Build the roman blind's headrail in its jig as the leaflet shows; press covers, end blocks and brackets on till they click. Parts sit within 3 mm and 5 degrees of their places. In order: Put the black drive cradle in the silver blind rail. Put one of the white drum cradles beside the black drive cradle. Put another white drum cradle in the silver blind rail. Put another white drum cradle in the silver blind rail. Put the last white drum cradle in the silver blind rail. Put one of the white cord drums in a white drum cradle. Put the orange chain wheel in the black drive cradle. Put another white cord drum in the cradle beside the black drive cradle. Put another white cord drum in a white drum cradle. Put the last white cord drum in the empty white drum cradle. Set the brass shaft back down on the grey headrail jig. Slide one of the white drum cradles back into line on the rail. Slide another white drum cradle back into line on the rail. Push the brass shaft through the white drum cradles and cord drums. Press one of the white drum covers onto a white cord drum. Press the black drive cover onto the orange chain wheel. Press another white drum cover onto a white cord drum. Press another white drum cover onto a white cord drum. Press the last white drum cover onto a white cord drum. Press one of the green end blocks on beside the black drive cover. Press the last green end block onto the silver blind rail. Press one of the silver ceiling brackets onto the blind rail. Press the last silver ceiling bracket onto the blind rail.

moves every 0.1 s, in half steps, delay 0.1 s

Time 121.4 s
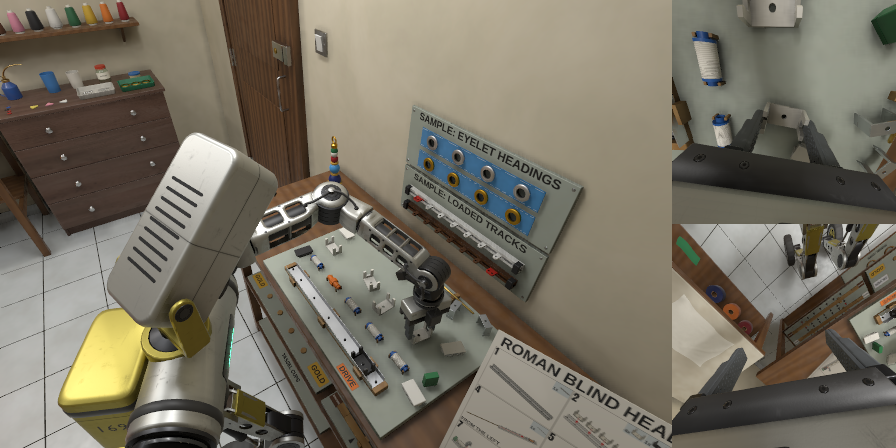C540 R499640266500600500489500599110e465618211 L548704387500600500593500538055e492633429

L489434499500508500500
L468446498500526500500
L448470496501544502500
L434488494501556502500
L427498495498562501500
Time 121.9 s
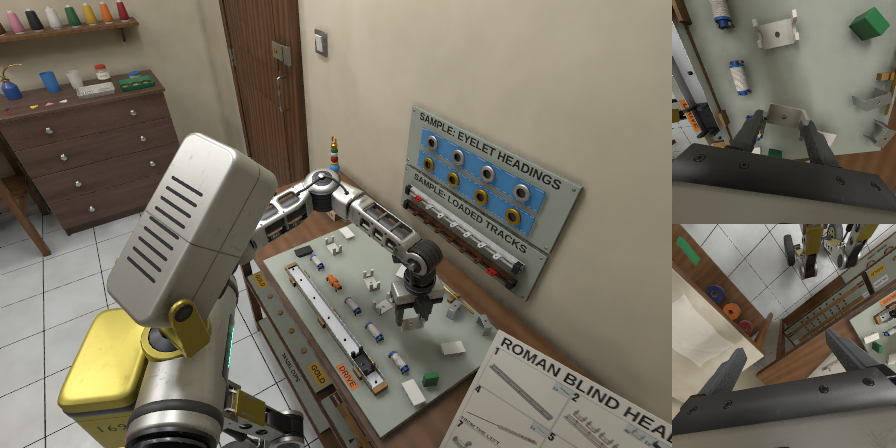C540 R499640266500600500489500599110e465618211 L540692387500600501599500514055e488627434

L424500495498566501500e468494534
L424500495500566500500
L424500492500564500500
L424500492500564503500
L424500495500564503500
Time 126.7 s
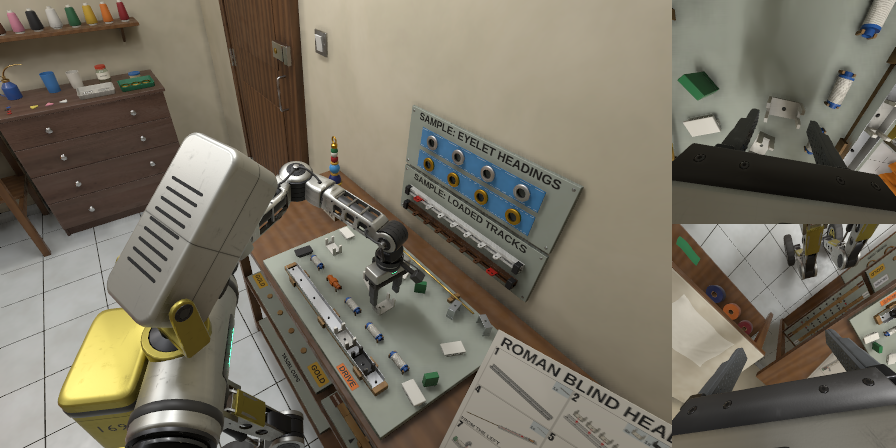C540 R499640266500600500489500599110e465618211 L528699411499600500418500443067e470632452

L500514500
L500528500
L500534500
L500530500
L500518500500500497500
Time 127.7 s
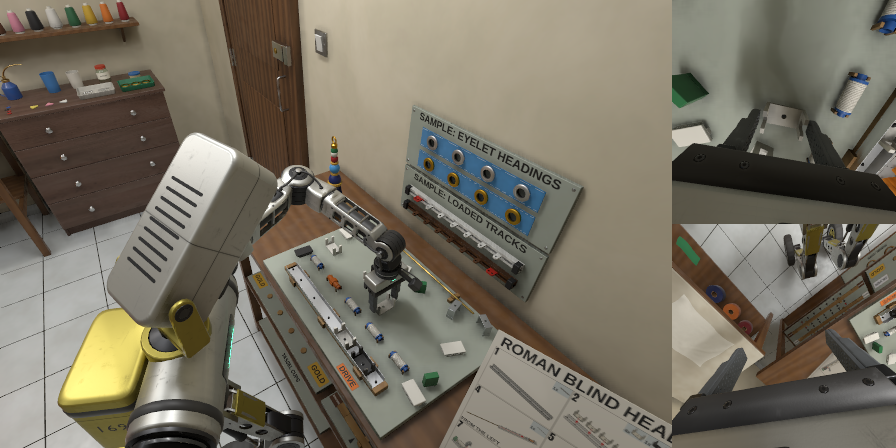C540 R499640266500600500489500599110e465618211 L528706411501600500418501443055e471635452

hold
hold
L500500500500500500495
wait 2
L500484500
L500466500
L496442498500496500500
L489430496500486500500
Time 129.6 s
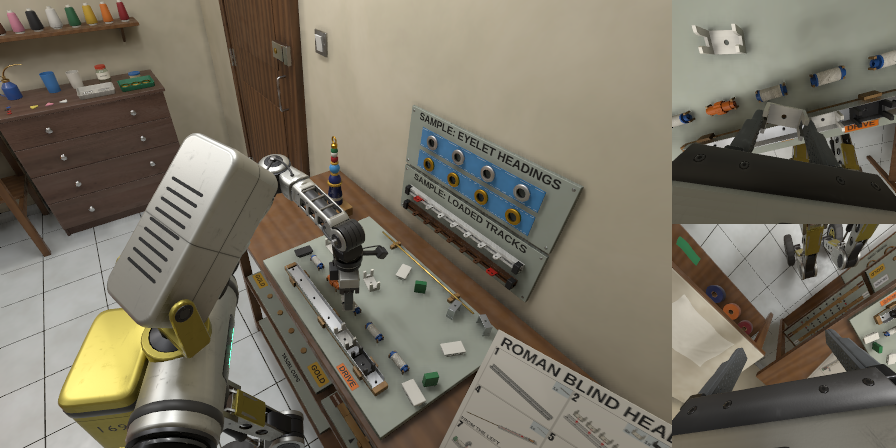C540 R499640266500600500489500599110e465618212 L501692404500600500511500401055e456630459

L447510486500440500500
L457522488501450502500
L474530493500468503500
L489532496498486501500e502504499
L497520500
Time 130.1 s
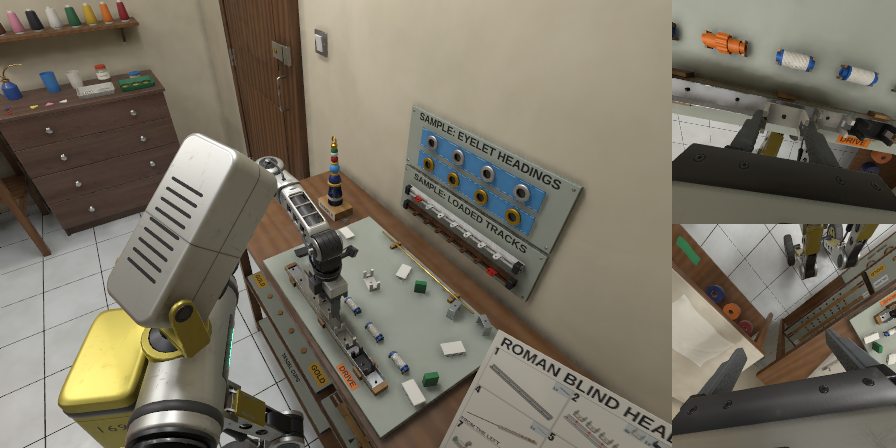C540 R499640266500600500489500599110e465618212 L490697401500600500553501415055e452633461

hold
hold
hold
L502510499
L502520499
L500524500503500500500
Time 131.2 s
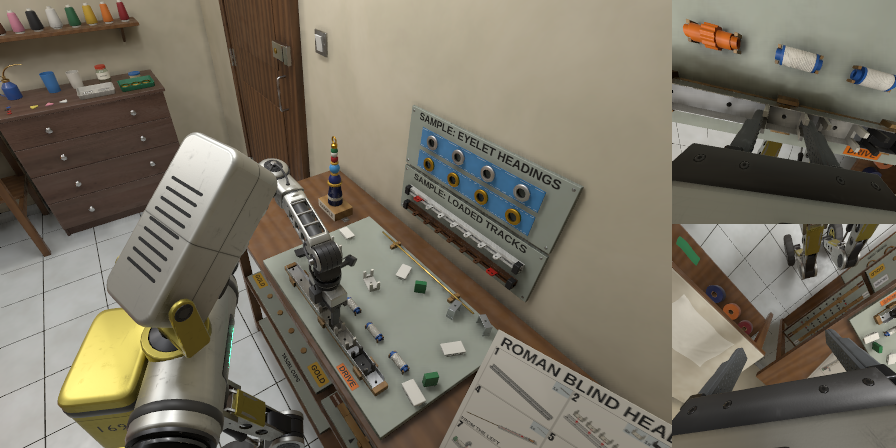C540 R499640266500600500489500599110e465618211 L490704401500600501553501415057e453634460

hold
hold
hold
L501484502
L505468506500502500500
L525462524499506498500
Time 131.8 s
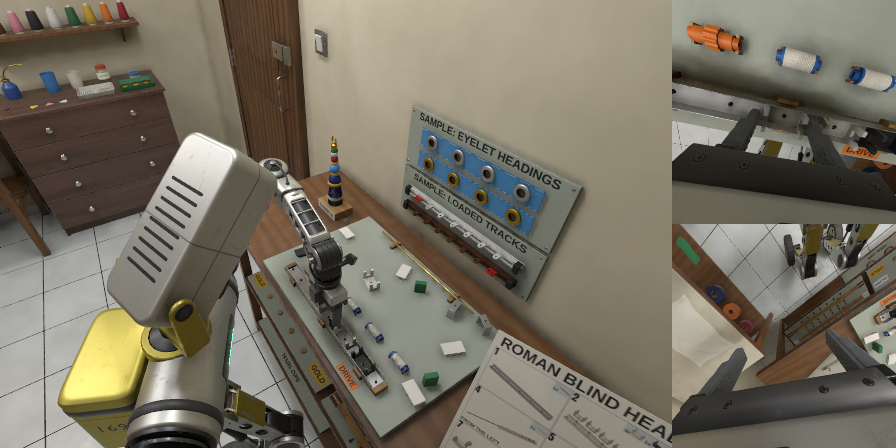C540 R499640266500600500489500599110e465618211 L490702401500600501553501415067e453634460

L544466544498510501500
L560480565498514501500
L572494576500518500500
L577500582500518500500
L575502580500518500500e516494495
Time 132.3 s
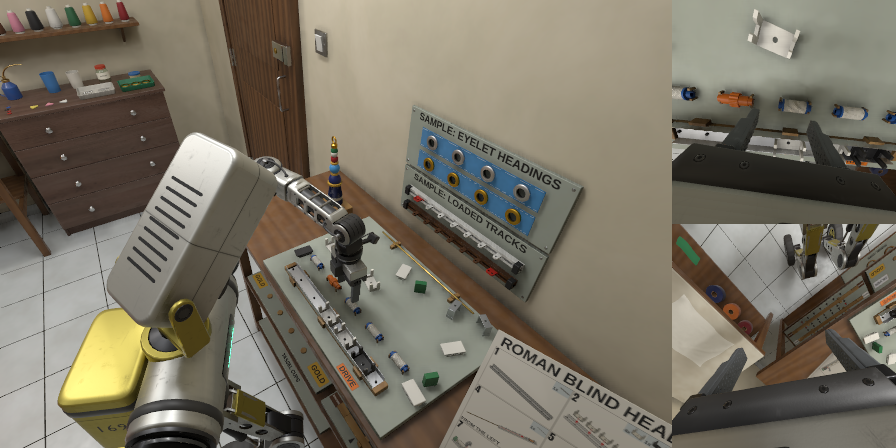C540 R499640266500600500489500599110e465618211 L505696416499600500542501409067e450633461

L569502573500516497500e516492495
L559502560500514497500
L538512541500510500500
L522520521
L509516508502502499500
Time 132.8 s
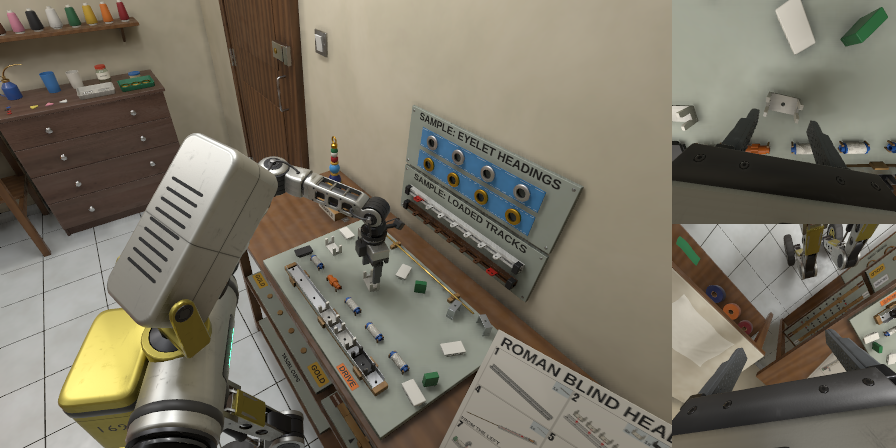C540 R499640266500600500489500599110e465618212 L521698432499600499531500405067e454632460

hold
hold
hold
L499514498
L497528500
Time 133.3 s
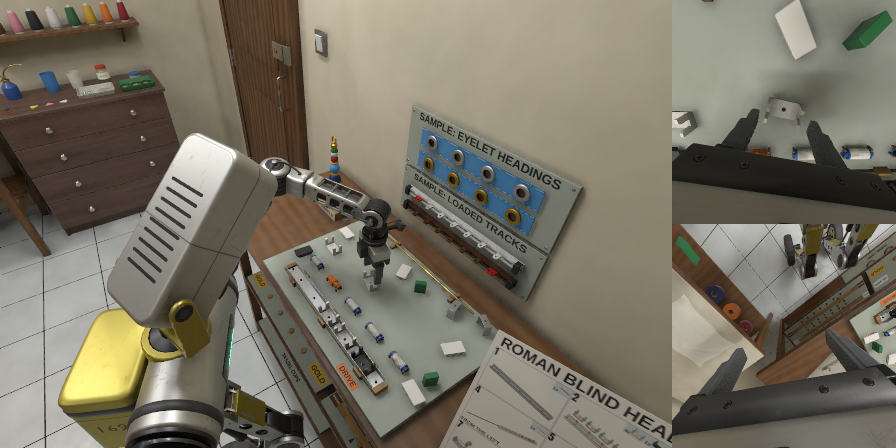C540 R499640266500600500489500599110e465618212 L521699433500600500530500405067e455633459

L497534500
L500530500
L500518500
L500506500
hold
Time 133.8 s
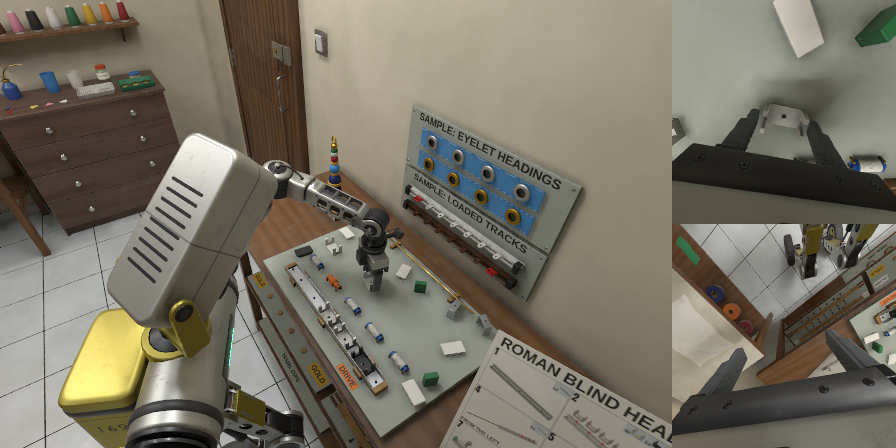C540 R499640266500600500489500599110e465618212 L521706433500600500530500405067e456635459

L500500500500500500485
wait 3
L500500500500500500495
hold
hold
L500484500
L499466498
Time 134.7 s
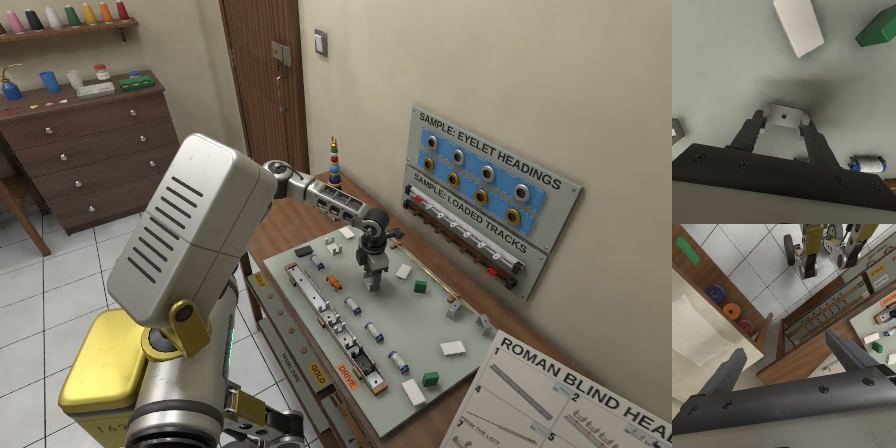C540 R499640266500600500489500599110e465618212 L521706433500600500530500405055e456635459

L493444498
L482434494500496500500
L456448484500492500500
L429472473500488500500
L411490467500484500500
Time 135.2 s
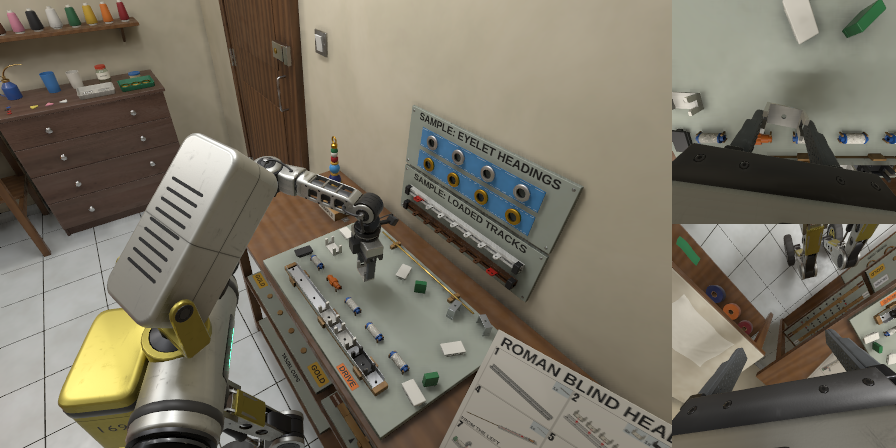C540 R499640266500600500489500599110e465618212 L514692430501600500534500406055e450633461

L403498463498482501500
L400502463498482501500
L401504464500482503500
L412512468500484503500
L429524473498488501500
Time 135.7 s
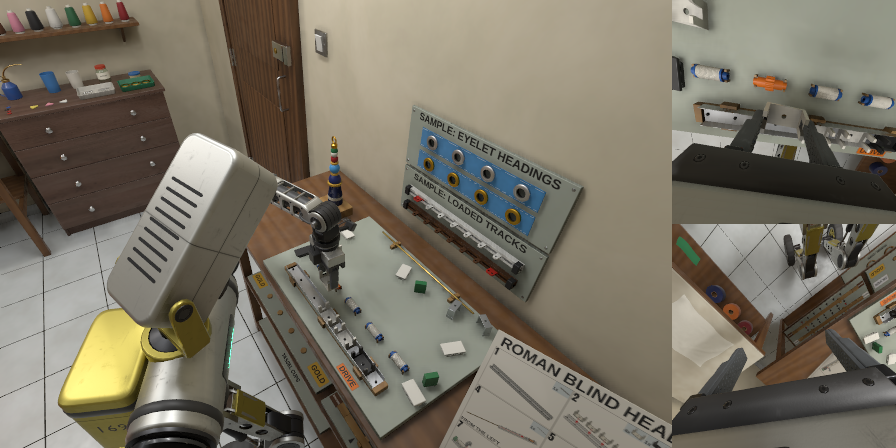C540 R499640266500600500489500599110e465618212 L487692420501600500549500413055e432637464

L456532484498492501500
L482530494
L496520498
hold
hold
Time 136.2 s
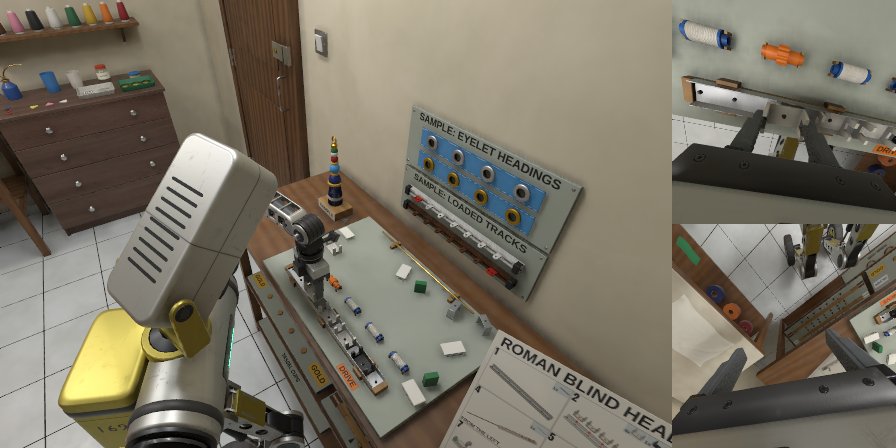C540 R499640266500600500489500599110e465618212 L479699418500600500553500415055e424640464

hold
L503508500
L503518500502502499500
L500522500
L498522501
L500514500
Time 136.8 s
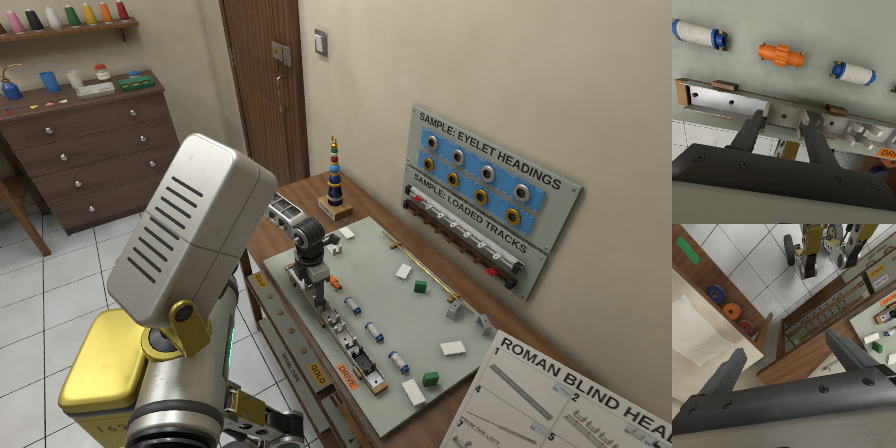C540 R499640266500600500489500599110e465618212 L480702418500600501552500415055e425640464

L500506500500498500512
hold
hold
L500500500
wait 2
L501486502
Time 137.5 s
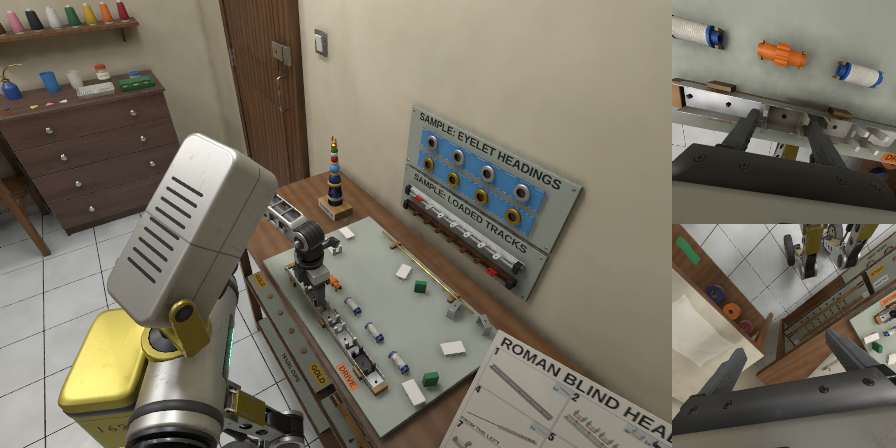C540 R499640266500600500489500599110e465618212 L480704418500600500553500415067e425640464

L501470507
L507464531500502500500
L514466558
L520480582500502500500
Re499500498 L525494598e475514495
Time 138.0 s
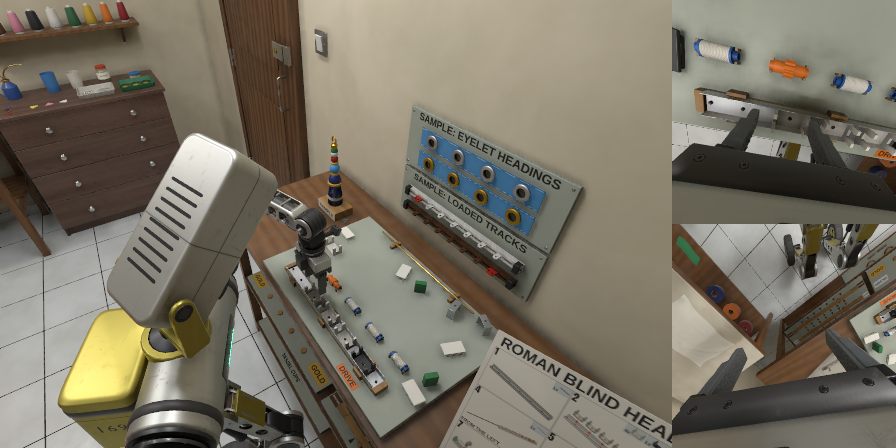C540 R499640266500600500489500599110e465618212 L481697424500600500552500415067e420640464

L526500605501502502500
L526500605500504500500
L523500605
L525500604502502499500
L524502594
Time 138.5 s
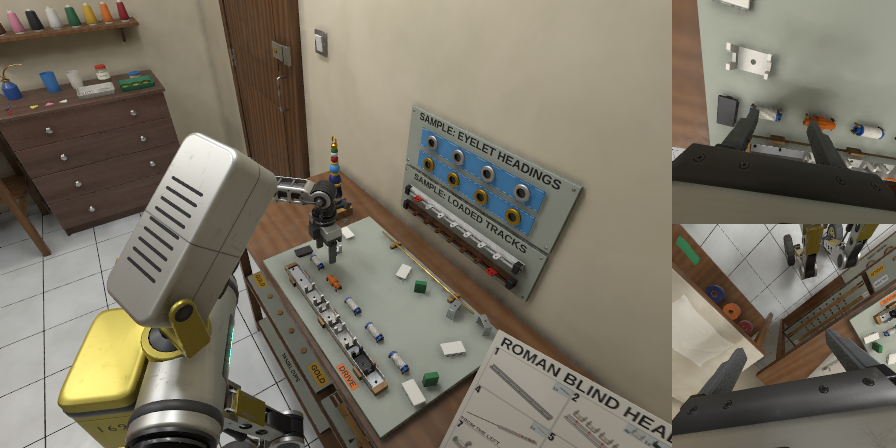C540 R499640266500600500489500599110e465618211 L488696452500600499550499414067e417642463

L522504578501502502500
L513512551
L507520525502502499500
L503514510
hold
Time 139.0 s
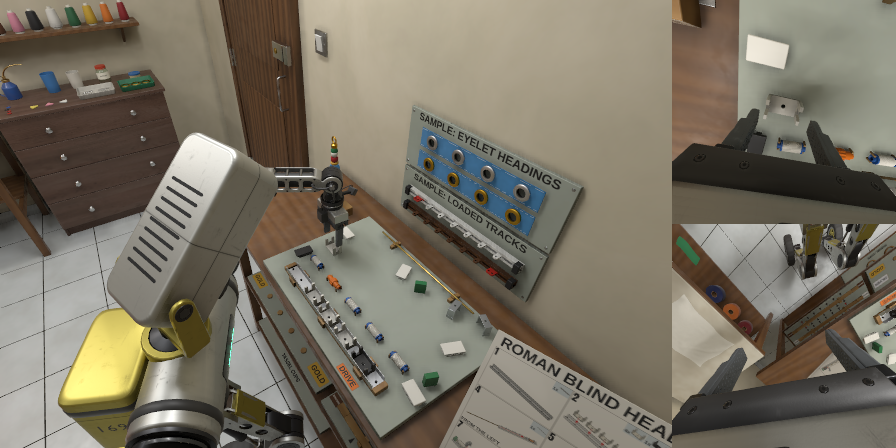C540 R499640266500600500489500599110e465618211 L493698470500600500549500413067e421641464

hold
hold
L499516498
L499530498
L499534498
L500530500
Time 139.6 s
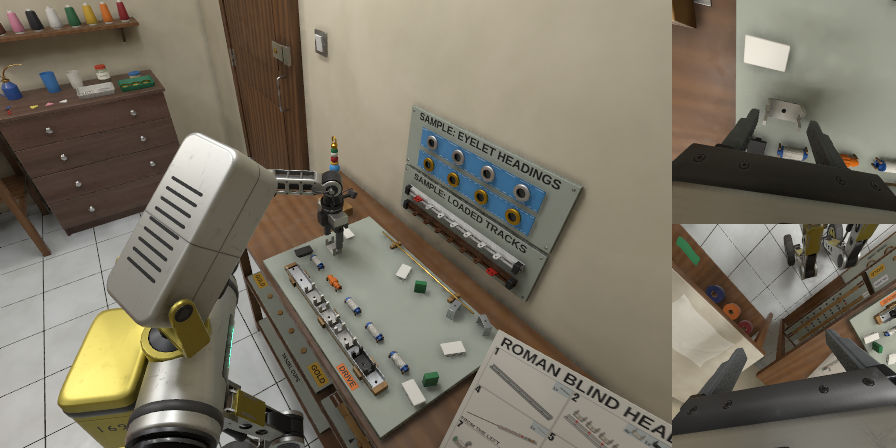C540 R499640266500600500489500599110e465618212 L493702470500600500549500413067e421641464

L500518500
L500506500
hold
L500500500501500502485
hold
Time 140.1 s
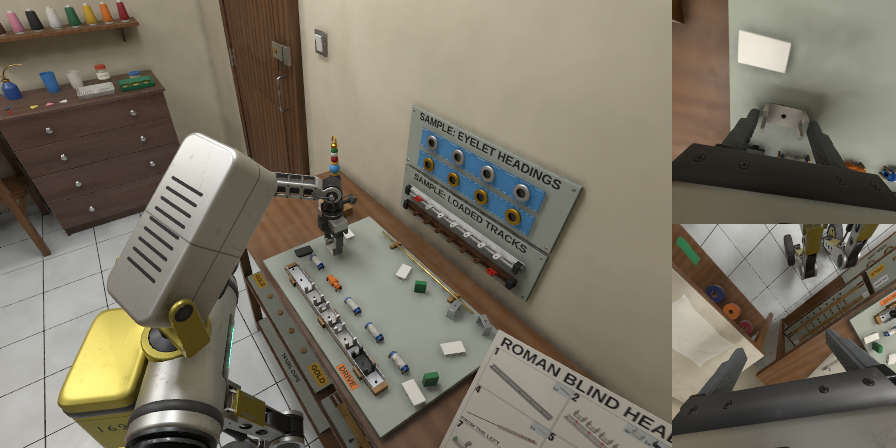C540 R499640266500600500489500599110e465618212 L493706470500600500549500413067e422641464

L500500500500500500500
hold
hold
L500500500500500500495
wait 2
L500486500
L500468500
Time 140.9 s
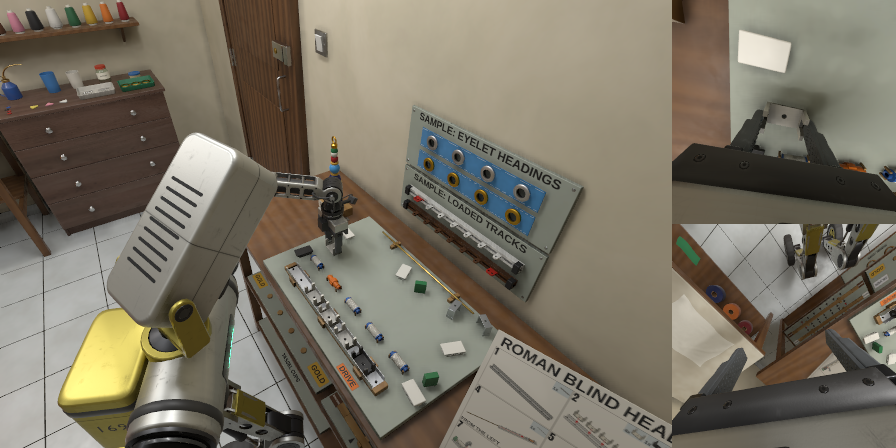C540 R499640266500600500489500599110e465618212 L493706470500600500549501413055e422641464

L498444494
L491432486
L474448462500498500500
L460472437e461518490
L449490421498496501500e453524489
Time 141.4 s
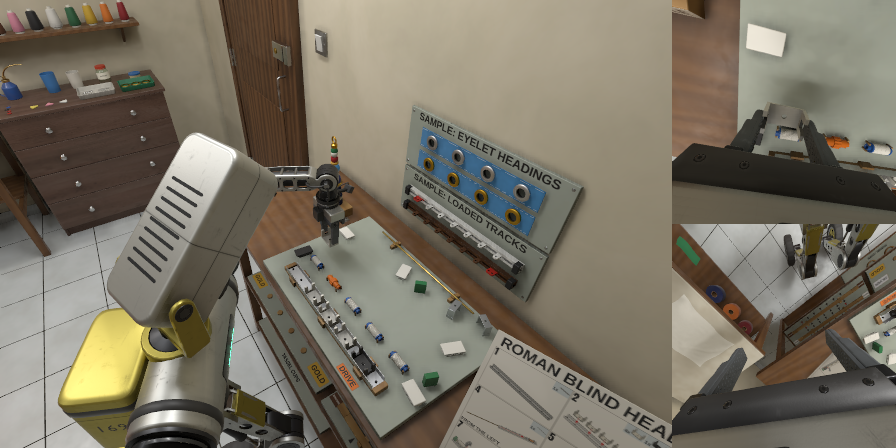C540 R499640266500600500489500599110e465618212 L489692464500600501550501413055e418641463

L444498414498496501500e453522487
L441500411e455520485
L444502412498498501500e457520486
L450514422498496501500
L460526437
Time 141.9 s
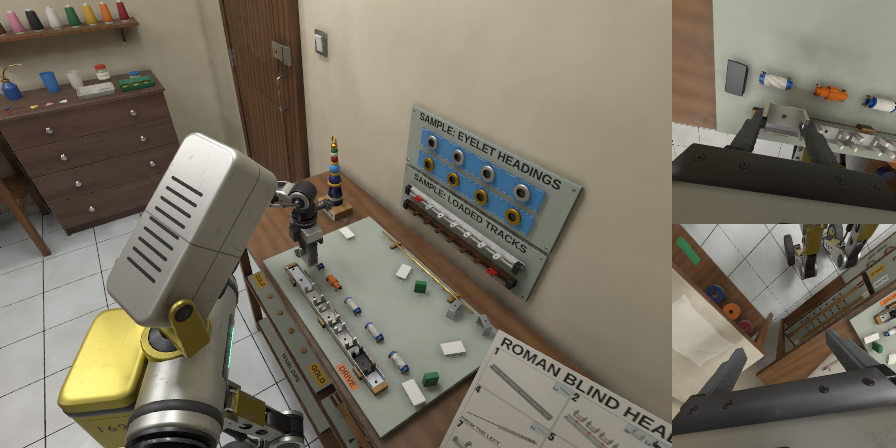C540 R499640266500600500489500599110e465618212 L473692441500600501552501415055e405647460

L475532463
L490530485
L497520497
L500506500
hold
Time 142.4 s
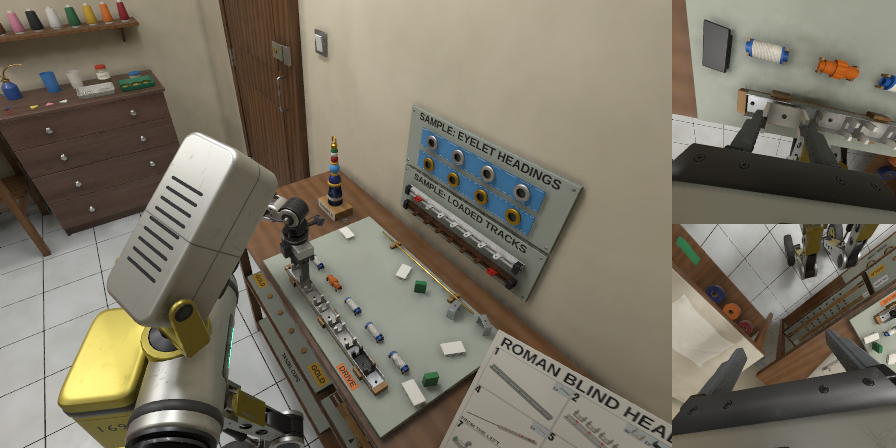C540 R499640266500600500489500599110e465618211 L469699435500600500553500415055e401648458

hold
L500510500
L500518500
L500522500
L502520499502498499500
L500514500
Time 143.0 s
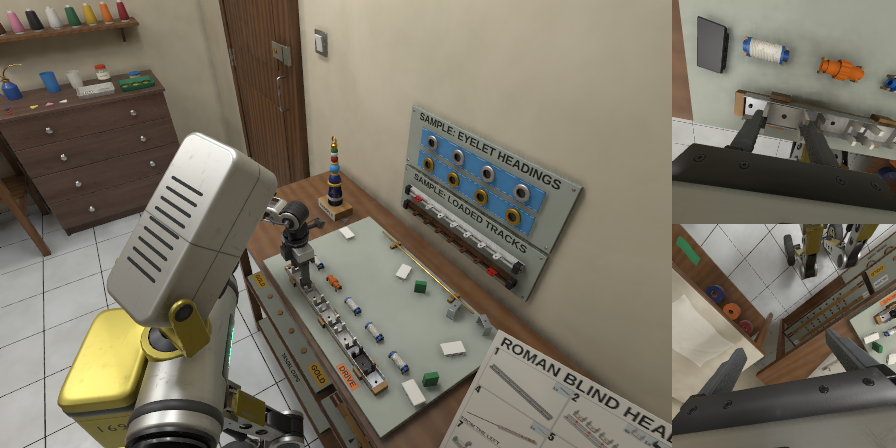C540 R499640266500600500489500599110e465618211 L469702435500600500553500415055e401647458

L500506500500500500512
hold
hold
L500500500
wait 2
L500488500
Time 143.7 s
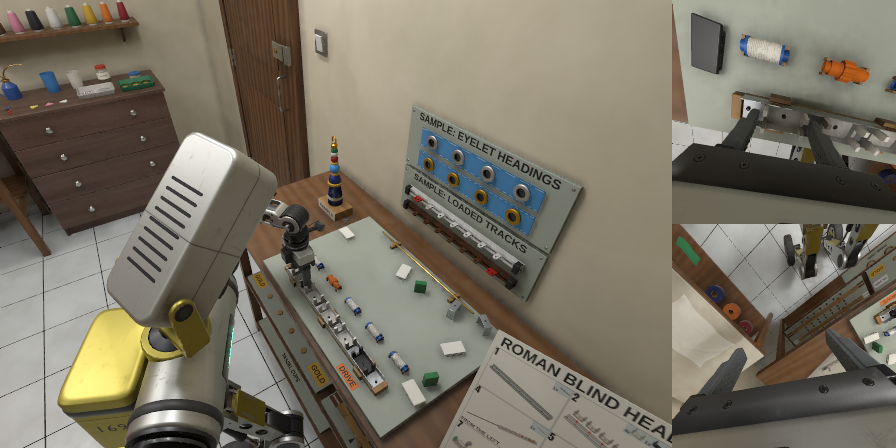C540 R499640266500600500489500599110e465618211 L469704435500600501553501415067e401647458

L501474502500504500500
L505464509500518500500
L509464514500536500465e507506502
L512478518500550500500e510508502
L515492524500558500500
